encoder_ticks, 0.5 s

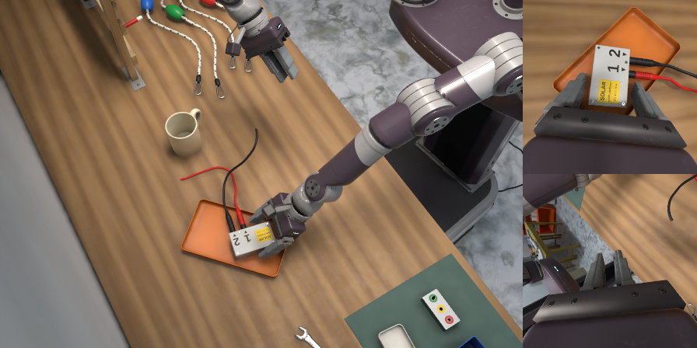R joints 20 32 13 89 -145 -73 -72, 449 -200 278, -12 63 -77, 50 -63 -60, 21. L joints -17 74 22 44 94 4 80, 682 -22 33, 60 -25 -76, -41 -91 -2, 82. Torso joints 750. Camera 971 422 1350, -26 -38 -88, -77 63 -4
2275,2415,2192,3063,400,1221,1232,21,1849,2887,2295,2549,3119,2089,2956,82,750

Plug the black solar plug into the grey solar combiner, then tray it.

2275,2415,2192,3063,400,1221,1232,21,1855,2555,2626,2555,3162,2093,2909,82,750
